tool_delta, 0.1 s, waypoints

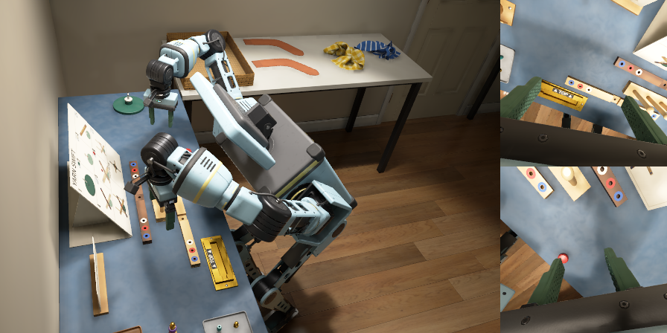R -217 950 1298, 1 100 0, -99 1 12, 56. L -140 882 803, 0 100 0, -50 0 87, 110. Base. Camera 1147, 8 65 75, 99 -12 0

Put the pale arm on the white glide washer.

R500500500501500500500 B495509539
